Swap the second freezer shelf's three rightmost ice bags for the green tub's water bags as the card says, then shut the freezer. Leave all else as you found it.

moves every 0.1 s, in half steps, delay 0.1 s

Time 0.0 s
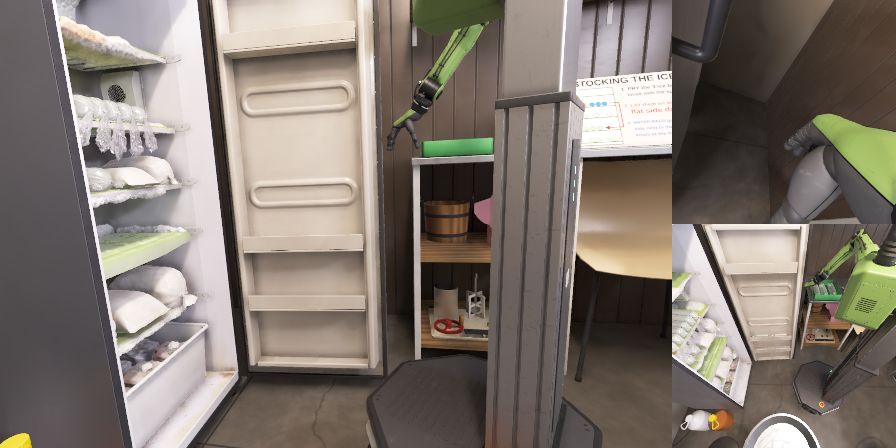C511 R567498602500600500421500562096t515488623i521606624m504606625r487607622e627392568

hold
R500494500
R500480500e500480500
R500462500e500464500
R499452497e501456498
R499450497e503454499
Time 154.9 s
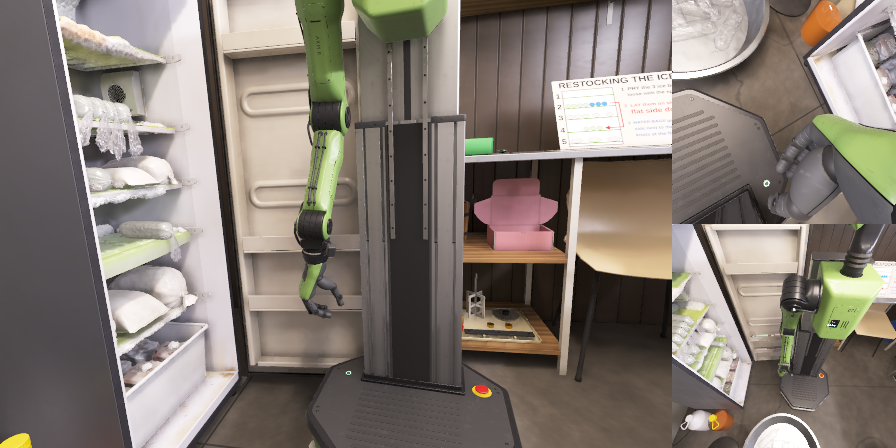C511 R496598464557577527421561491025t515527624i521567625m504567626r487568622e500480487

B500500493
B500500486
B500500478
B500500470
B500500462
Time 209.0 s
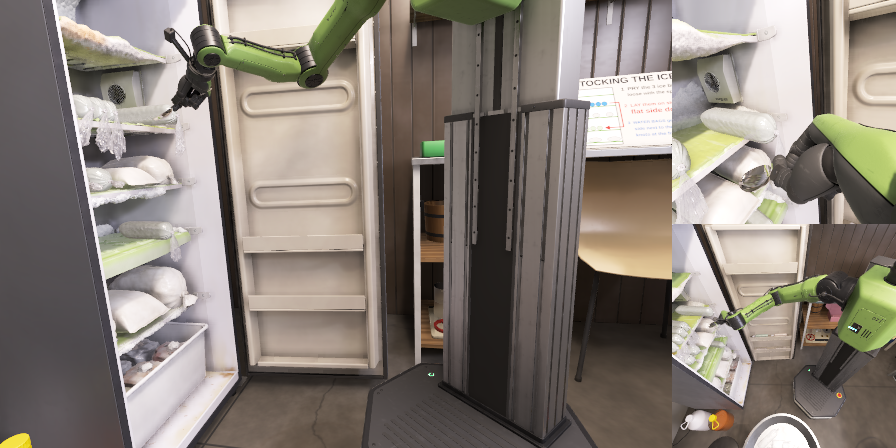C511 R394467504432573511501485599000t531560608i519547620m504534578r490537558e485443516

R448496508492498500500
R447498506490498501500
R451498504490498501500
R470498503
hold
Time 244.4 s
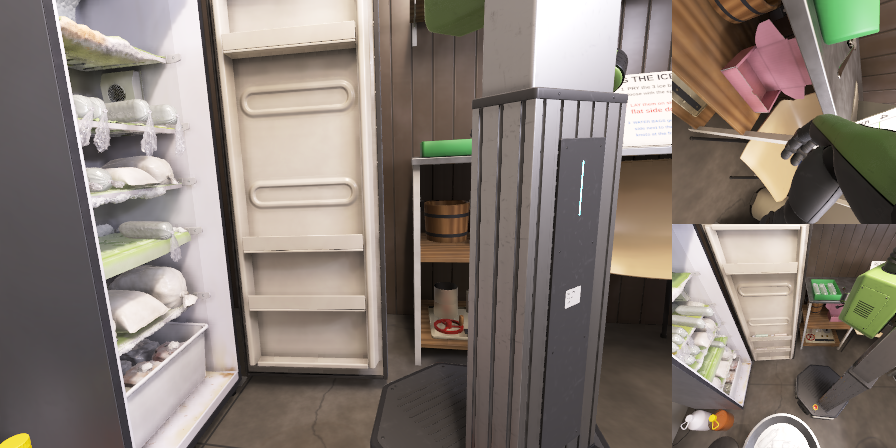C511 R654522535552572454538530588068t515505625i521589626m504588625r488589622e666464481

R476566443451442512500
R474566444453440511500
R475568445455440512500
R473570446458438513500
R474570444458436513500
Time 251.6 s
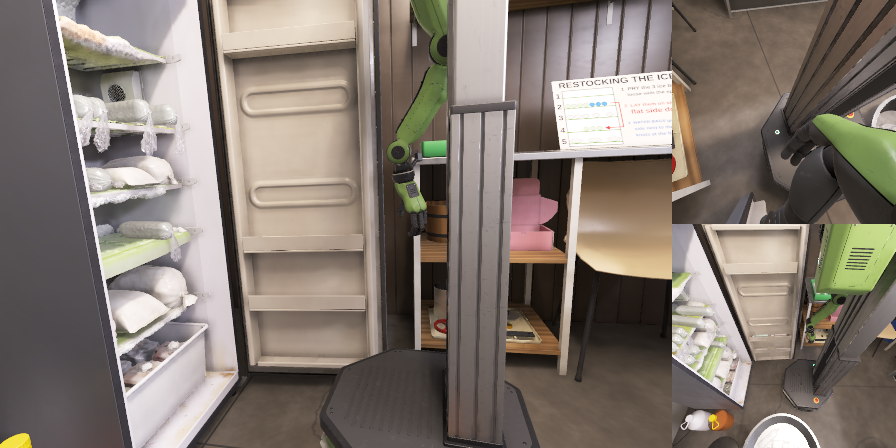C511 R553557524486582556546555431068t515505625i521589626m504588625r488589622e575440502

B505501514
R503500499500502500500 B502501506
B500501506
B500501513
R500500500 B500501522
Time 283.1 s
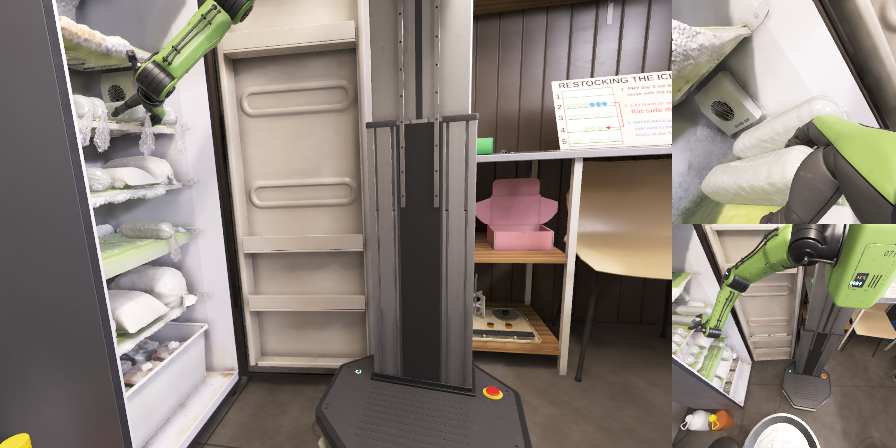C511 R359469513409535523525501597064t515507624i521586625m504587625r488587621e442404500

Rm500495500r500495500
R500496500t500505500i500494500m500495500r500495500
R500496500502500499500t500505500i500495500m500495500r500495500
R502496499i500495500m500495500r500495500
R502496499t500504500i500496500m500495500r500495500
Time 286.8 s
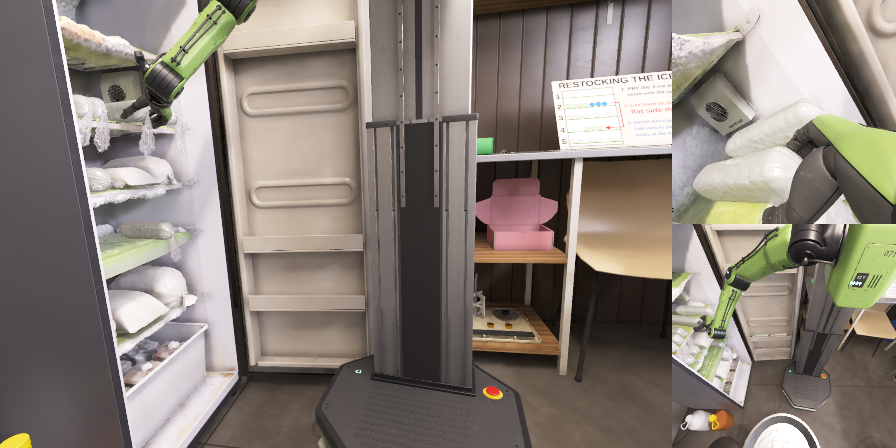C511 R365470511409535522524501597055t515512624i521582625m504582626r488582622e443404502

hold
Rt501505500i500496500m500494499r500492500
Rr498491502
Rm500495500r497491501
Rr498491501
Rr500489499
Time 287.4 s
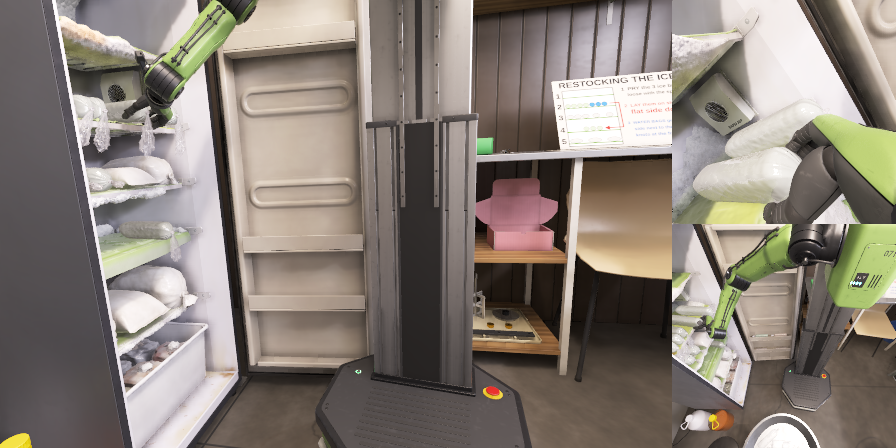C511 R365470511409535522524501597045t516517624i521578625m504576625r485570623e443404502

Rr501490499
Rr502489498
Rr502490498
Rr502491498
R500500500500500500500
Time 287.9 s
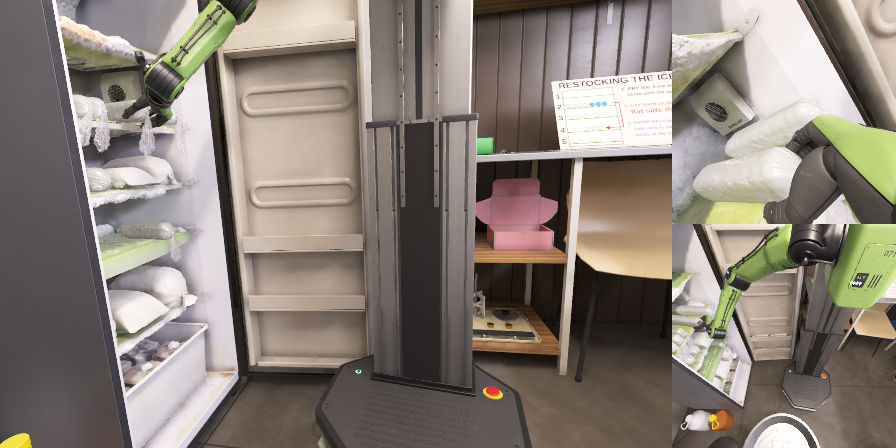C511 R365470511409535522524501597045t516517624i521578625m504576625r488555621e443404502

hold
Rr500499500
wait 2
R502498499
R502496499
R500494500502500501500
R500492500
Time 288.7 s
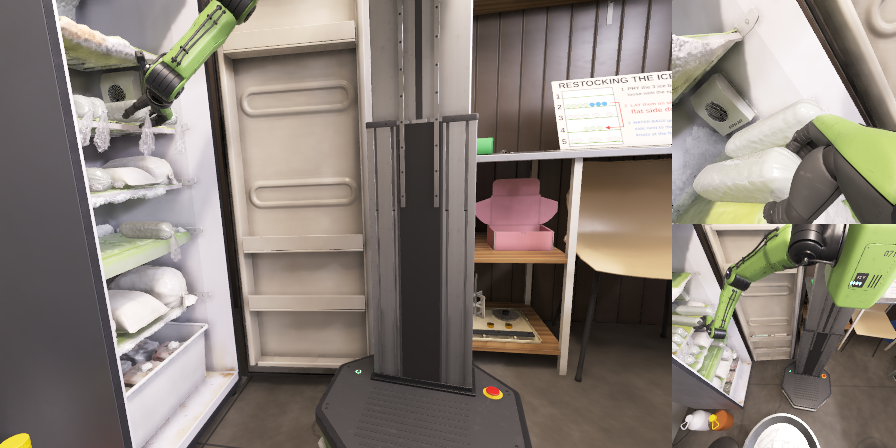C511 R365470511409535522524501597045t516517624i521578625m504576625r488552620e443404502

R500494500
R500494500502500499500
R500492500r499500499
R500492500502500501500
R502490499502500501500r500499499
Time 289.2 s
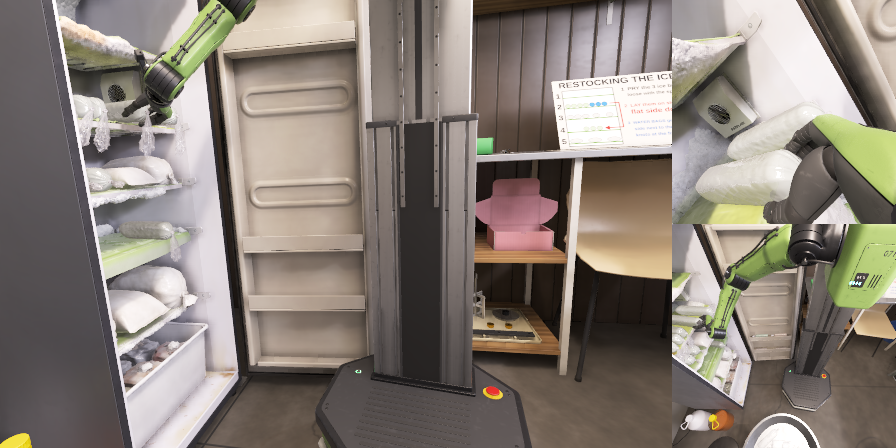C511 R365469511409534523524499597045t516517624i521578625m504576625r487553620e443403502

R502490501
R502490501504500501500r502498499
R502488501r503497499
R502486501r503496499
R501484502r502495498
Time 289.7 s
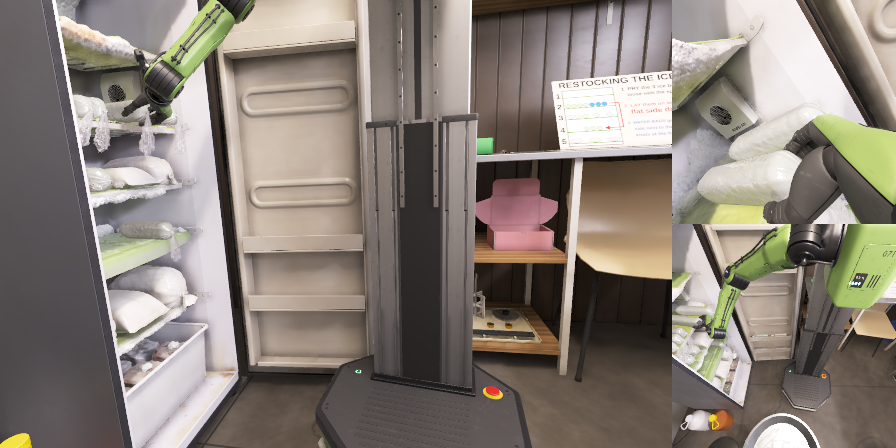C511 R365469511409534523524499597045t516517624i521578625m504576625r488553620e443403502

Rr502495498
R500482500504500501500
Rr502496497
Rr501497497
Rr501499497
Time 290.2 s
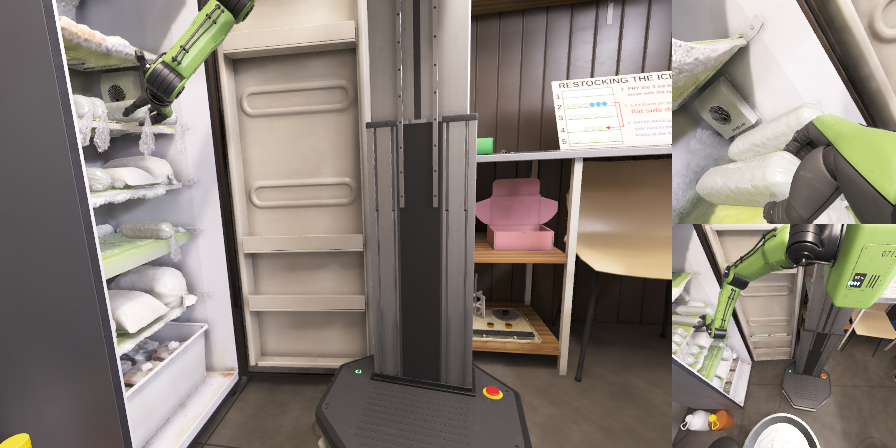C511 R365469511409534523524498597045t516517624i521578625m504576625r488551620e443402503

Rr501500498
R502480499
R502480499r501499499
Rr501498500
R502478501506500500500r501497500
Rr502496500
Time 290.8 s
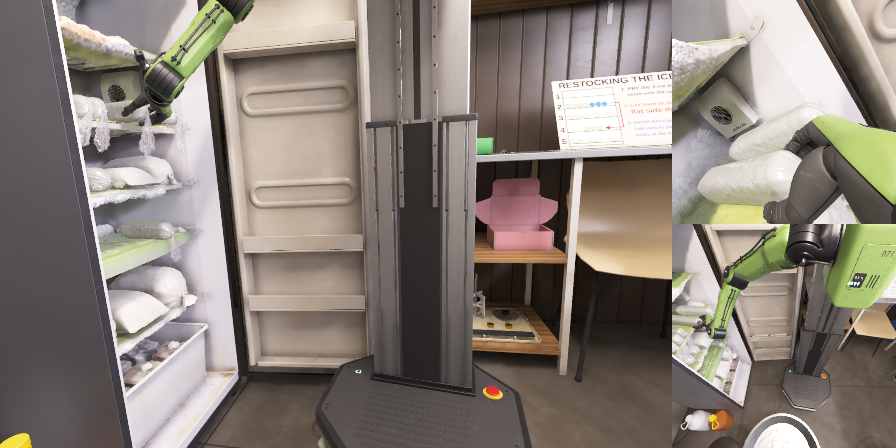C511 R365469511409534523524498597045t516517624i521578625m504576625r487554621e443402503

Rr503495499
Rr503493497
Rr503493496
Rr502495496
Rr502497497
Rr502499497
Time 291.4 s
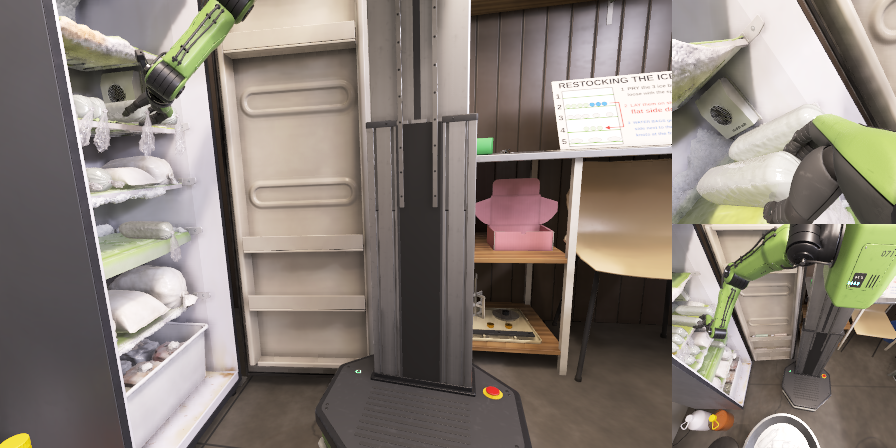C511 R365469511409534523524498597045t516517624i521578625m504576625r488551620e443402503

R500476500r502500498
R500476500507502502500
hold
Rr502497498
Rr502495498
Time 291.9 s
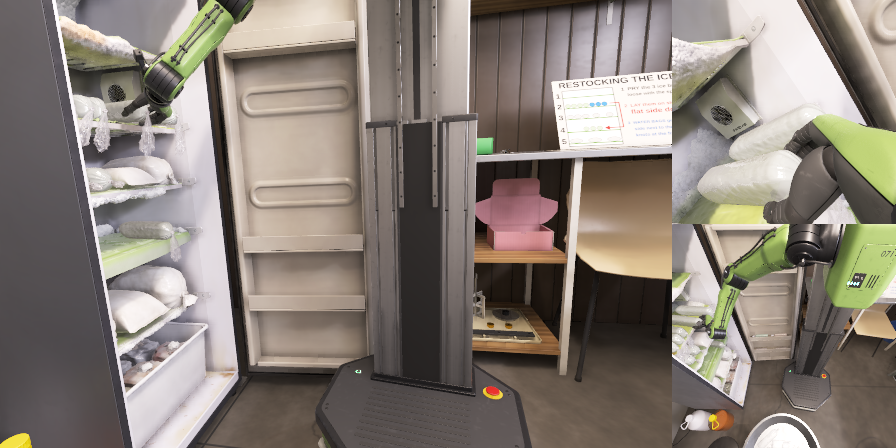C511 R365469511409534524524497597045t516517624i521578625m504576625r487553620e443402502

Rr502494498
Rr502493498
Rr501497499
R501480502505500503500r501499499
R500484500502500501500r501499499
R501490502501500502500
R501496502500500500500
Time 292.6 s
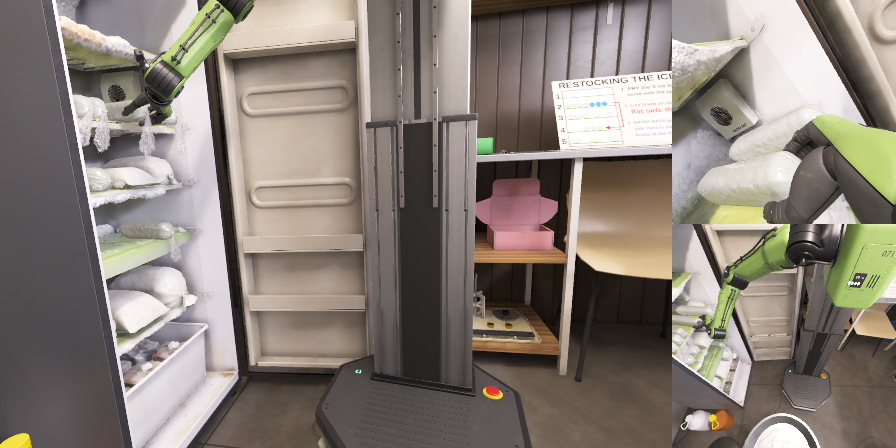C511 R365469511409534523524498597045t516517624i521578625m504576625r487553621e443402502

R501500502500500500500
R501502502499500498500r501499499
R504504499
R507506496498500501500
R511506495
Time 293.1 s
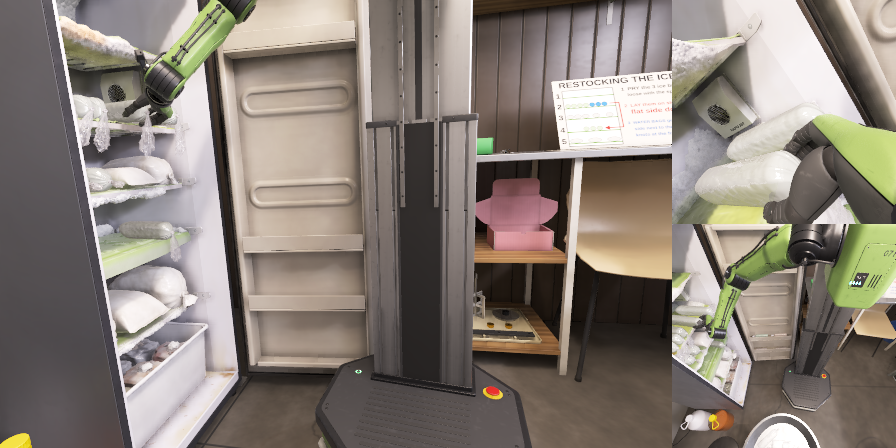C511 R366470511409534523525500597045t516517624i521578625m504576625r488552620e443403502

R513504496500500500500
R510502497
hold
hold
hold
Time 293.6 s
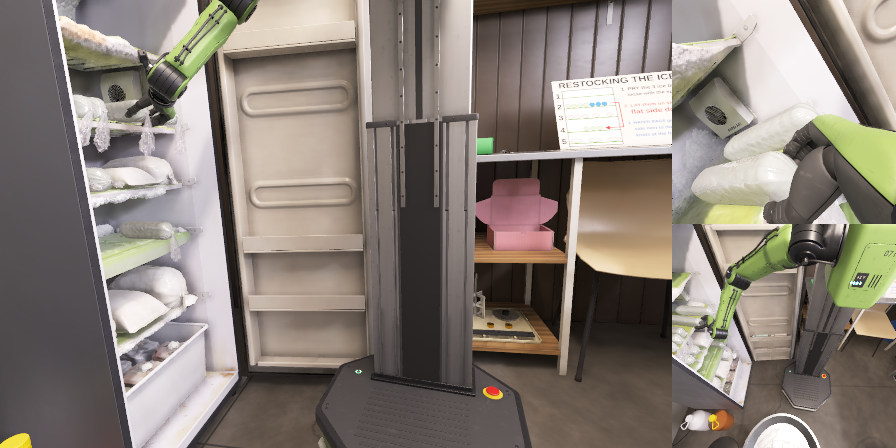C511 R367470510409535523525500597045t516517624i521578625m504576625r488552620e444403503

R502500499500500500500
hold
hold
R501500498
hold
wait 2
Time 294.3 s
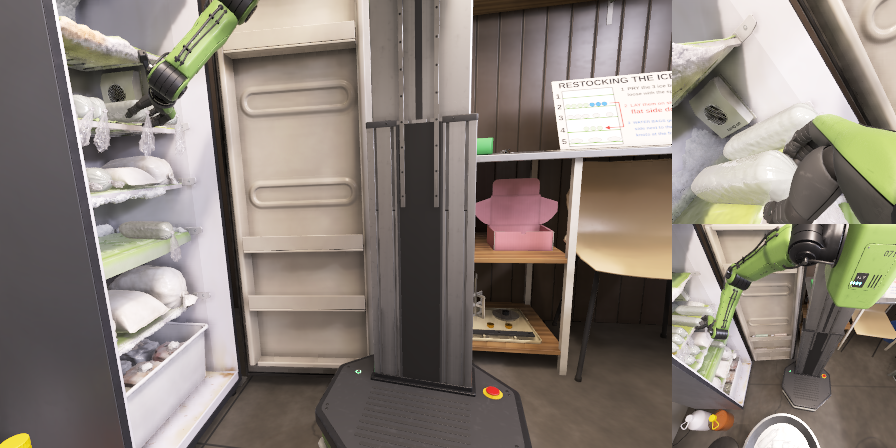C511 R367470510409535523525500597045t516517624i521578625m504576625r488552620e444403503

Rr501495498
Rr501496498
hold
Rr500499499
Rr500499499
hold
Rr500499499
hold
hold
Rr500500499
hold
R500498500r500499499
Rr500499499
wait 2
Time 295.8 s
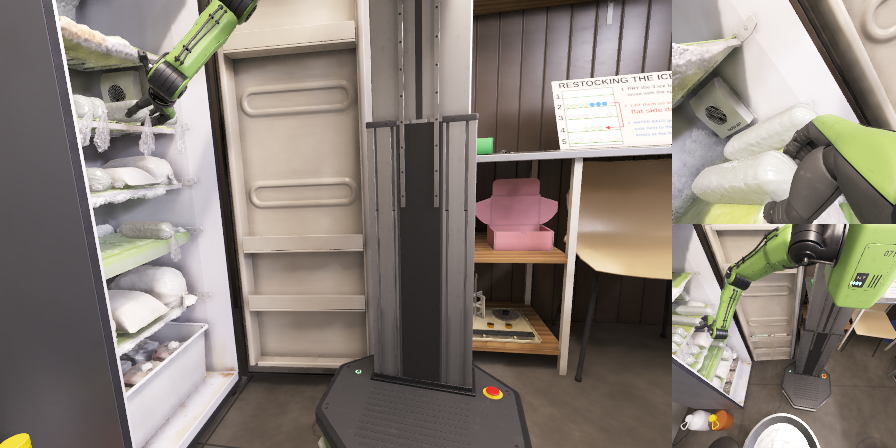C511 R367470510409535523525500597045t516517624i521578625m504576625r489546615e444403503

R500498500
R498496501502500499500
R498494501
R500494500
R500494500501500502500
R500494500
R500494500r500500499
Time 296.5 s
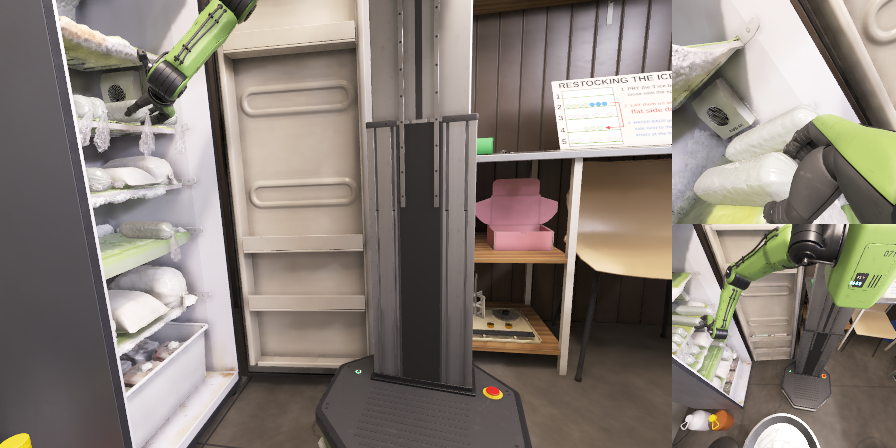C511 R367469510409534524525499597045t516517624i521578625m504576625r489546615e443403503

R500496500502500499500
hold
hold
Rt500506500i500497500m500497500
Rt500505501i501498501m500497501
Rt500505501i501498501
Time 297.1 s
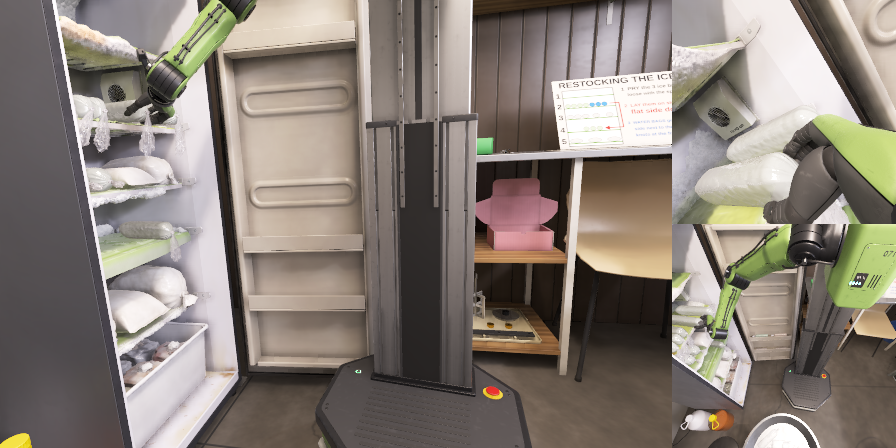C511 R367469510409534524525498597042t516519624i521577625m504575626r488546614e443403503

Rt500506501i501498501m500497501
Rt499509499m500497500
Rt499510499
Rt499510499m499496500
Rt499510499r500499500
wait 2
R499496502
R499494502
R499492504502500501500
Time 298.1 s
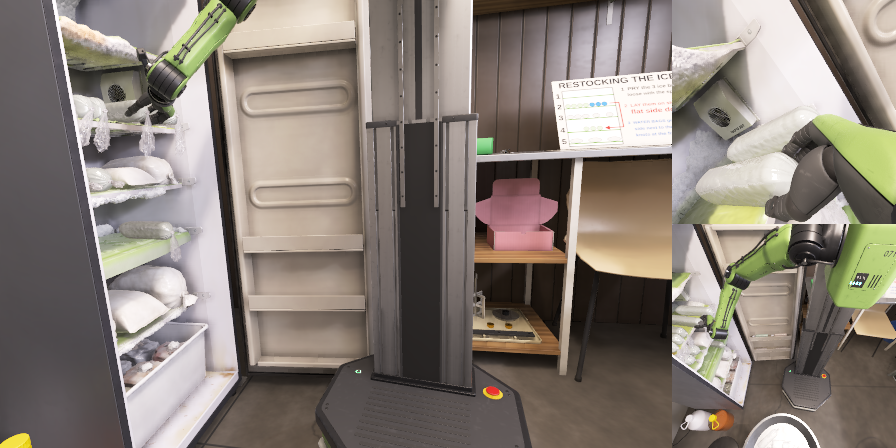C511 R367468510409534524525498597039t515521626i522577627m503573628r488547615e443403503

R497490505
R497488505502500501500
R497488505504500501500
R497486505
R495484506
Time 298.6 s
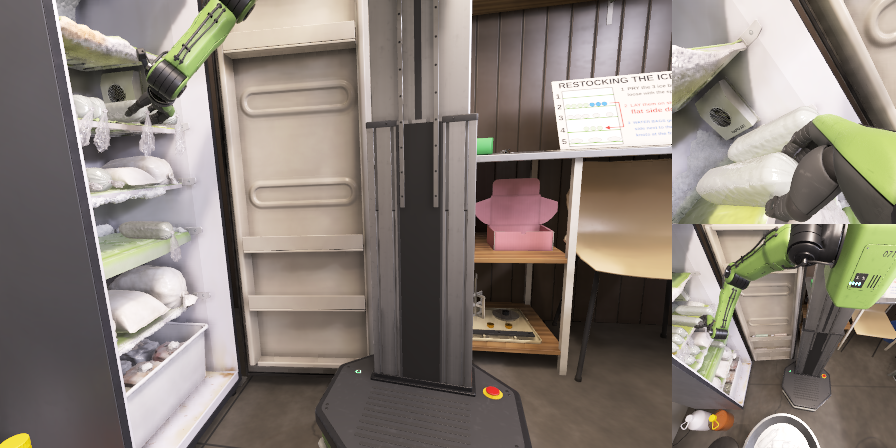C511 R367468510409534524524497597039t515521626i522577627m503573628r488547615e443402503

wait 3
R495482506505500503500
hold
R495480506
hold
R495480506505500503500
hold
hold
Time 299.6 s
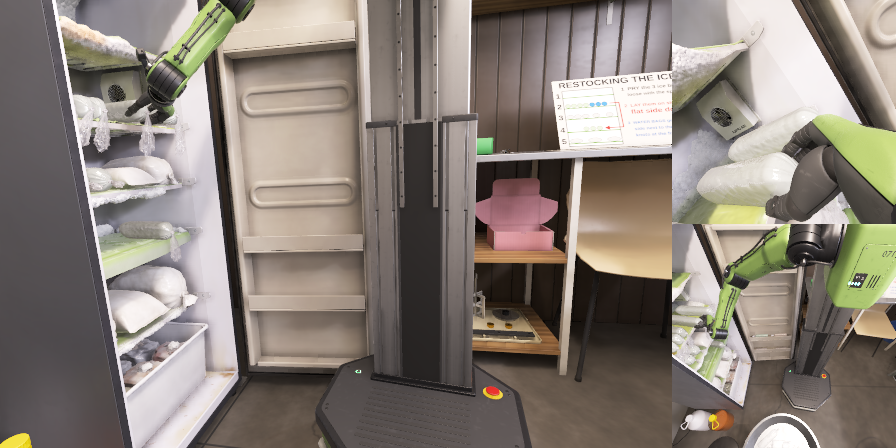C511 R367468510409534524524496597038t515521626i522577627m502573628r488547616e443402503

R495478506
hold
hold
R504496501
R502500499502500499500
hold
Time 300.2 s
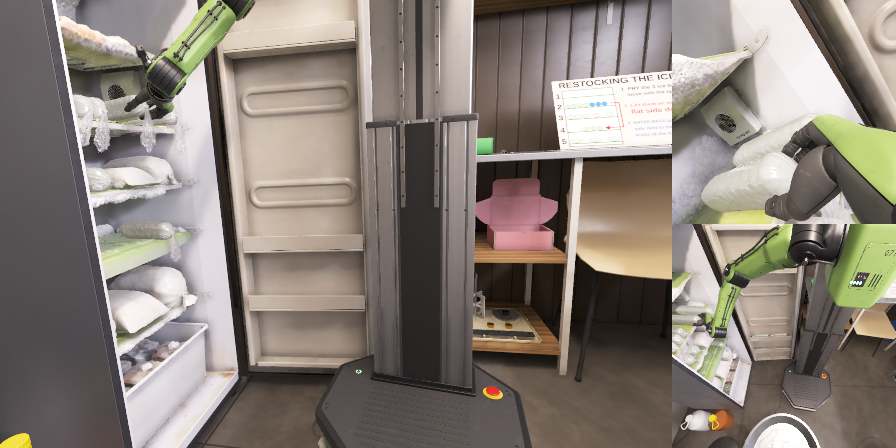C511 R366465511409532525524495597038t515522626i522577627m502573628r488547615e442401503

hold
R502498499
hold
Rt499505499i500498500m500497499
R501502498
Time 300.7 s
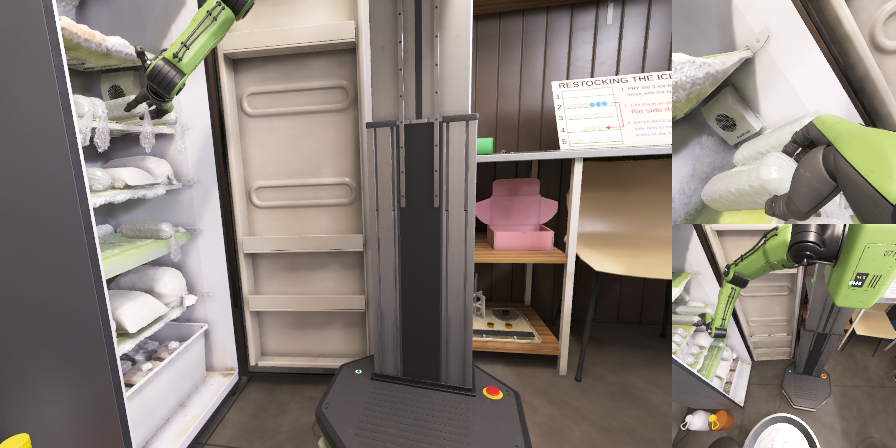C511 R366465511409532525524494597038t516522626i522577627m502573628r488547615e442401503

R503502497498500501500
R503502497r500500501
R504502499
R504502499
R503502497498500501500
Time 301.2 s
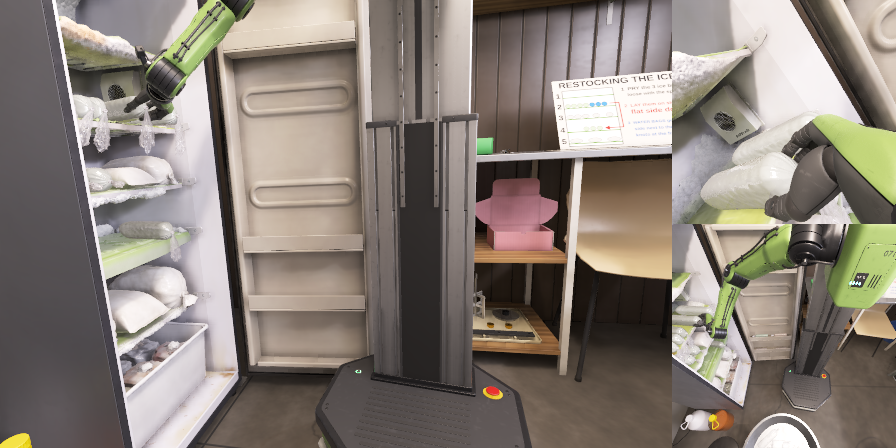C511 R366466511409533525524495597039t515521626i522577627m502573628r488547616e443402503

R503502497
R503502497
R503502497
R503502497498500501500
R503502497
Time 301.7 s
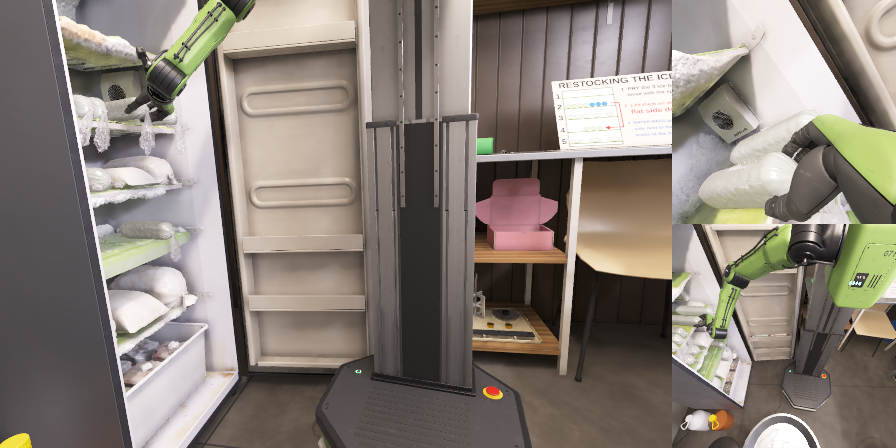C511 R367467510409533524525497597039t515521626i523577627m502573628r488547616e443402503

hold
R503502497
R501502498498500501500
hold
hold
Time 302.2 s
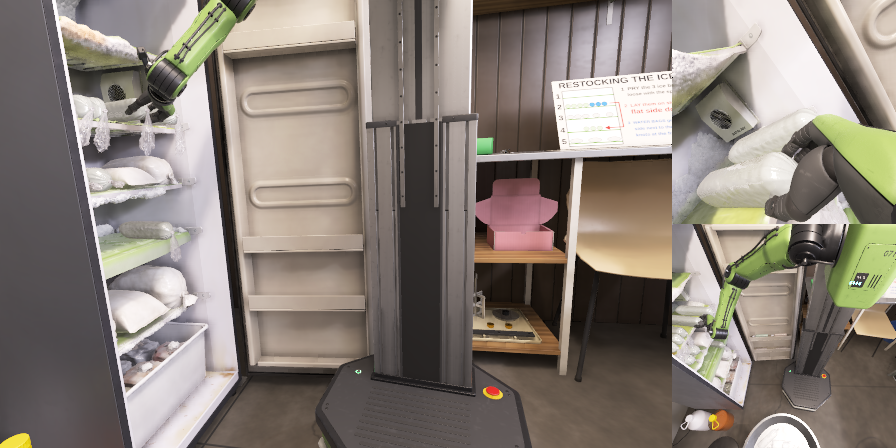C511 R367467510409533524525498597039t515521626i523577627m502573628r488547616e443402503

hold
hold
R502500499
Rt499503500i500499500m500498500
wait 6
R500502500
hold
hold
R501500498500498500500
hold
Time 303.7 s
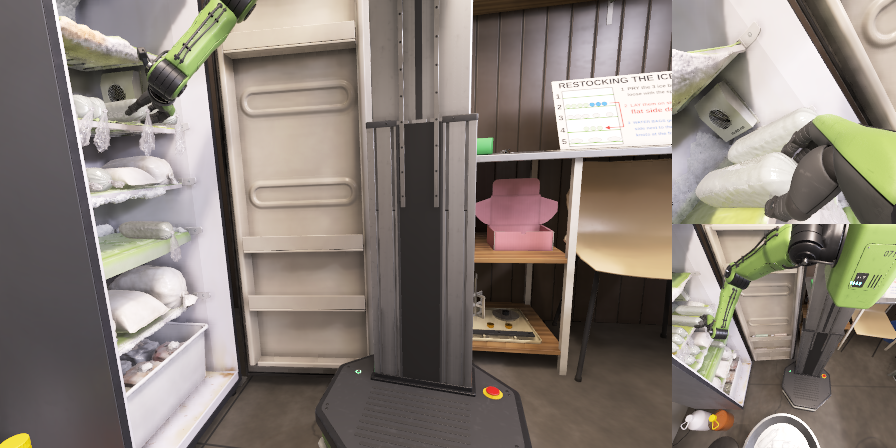C511 R367468510409533524524498597040t515521626i523577627m502574628r488547616e443402503

R501500498500500500500
hold
hold
R500500500
hold
R502502499498500501500
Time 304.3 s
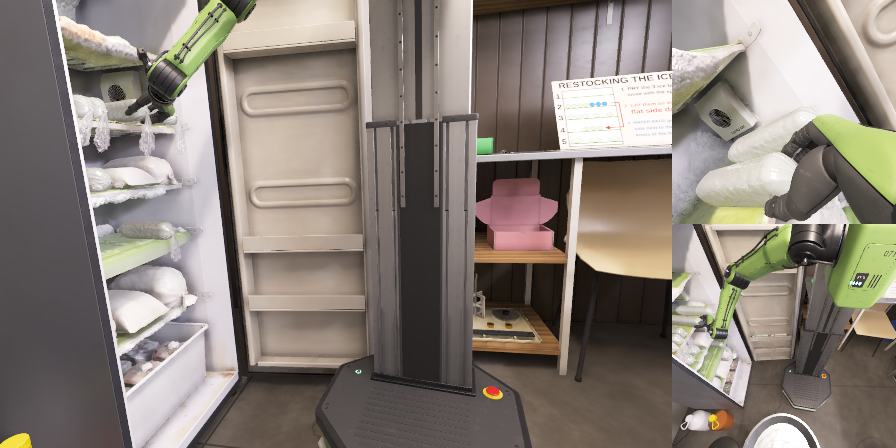C511 R367468510409533524525498597040t515521626i523577627m502574628r488547616e443402503

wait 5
R500500500
hold
hold
R502502499
hold
hold
hold
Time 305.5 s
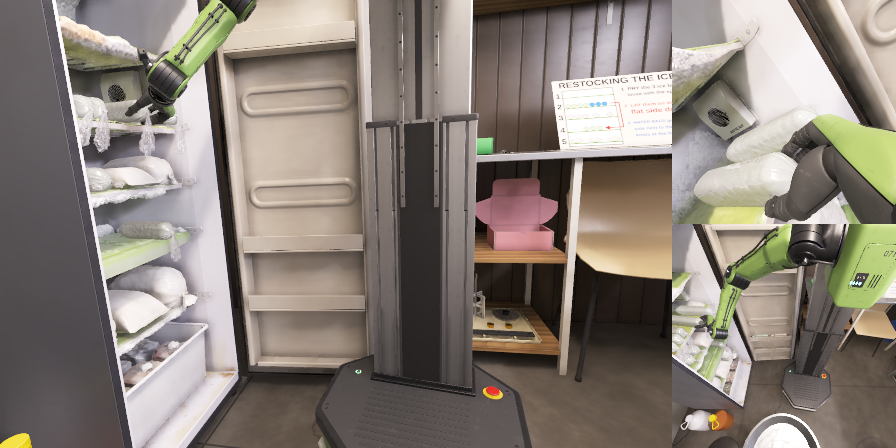C511 R367469510409534524525499597040t515520626i523577627m502574628r488548617e443403503

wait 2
Rt500497500i500502500m500501500r500500501
Rr500500501
Rr500500499
R499500498500500500500t500497500i500502500m500501500r500500499
Rt500497500i500502500m500501500
Ri500502500m500501500
R502500499t499497500i500502500m500501500
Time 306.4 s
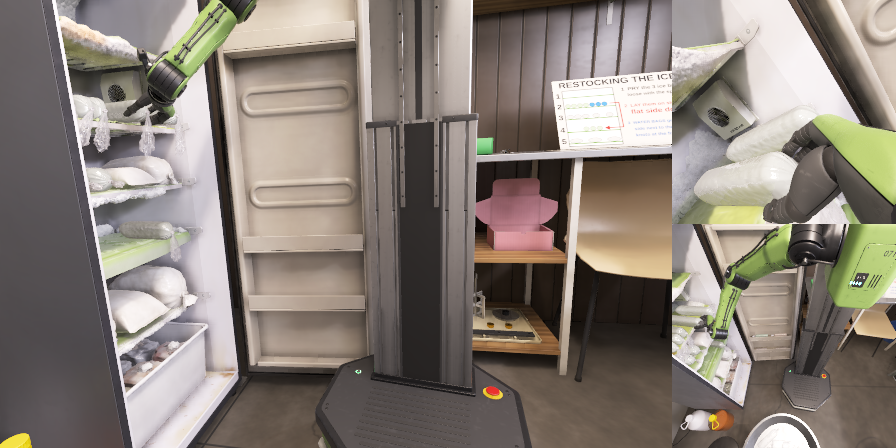C511 R367469510409534524525499597049t515515626i523581627m502576628r488548617e443403503

Ri500502500m500501500
Rm500501500
Rt500498500m500501500
Rm500501500
hold
Rt501503498i498495498m502501497r499519505
R502506501498498499500t501495498i498503498m502508497r499545504
R503510503i499504499r501548501
R497510505498500499500r502523500
